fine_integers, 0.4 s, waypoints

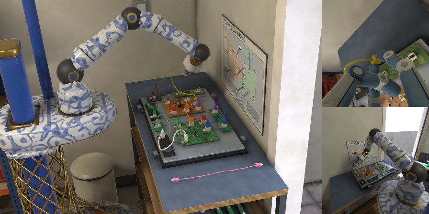R 606 148 158, -3 77 -64, 27 -61 -75, 21, tips 0 28 103, 13 4 150, -13 5 150. Base. Camera 103 -1743 1053, 16 86 -49, 97 -22 -6
60570,14821,15766,-22402,-3254,-1165,2114,0,2814,10257,1288,381,15029,-1331,478,15024,0,0,0

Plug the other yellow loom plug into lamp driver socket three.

61579,13990,11907,-22116,-375,-281,603,0,2887,10244,147,279,14582,-236,321,14614,0,3,0
